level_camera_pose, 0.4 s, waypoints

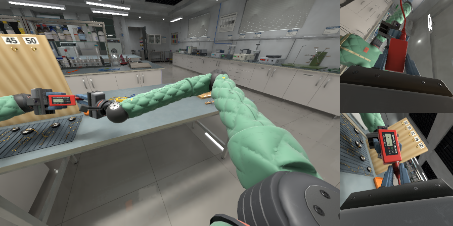R -404 212 474, -93 -13 35, 19 -97 14, 18. L -459 206 441, 99 -12 -12, -6 -90 44, 45. Camera 419, 0 51 86, 100 -1 0
R399553368407487535519403514018 L385551360599488488494410544045

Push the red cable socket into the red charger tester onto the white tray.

R399553368407486535519403513000 L385551360599488488495410544090
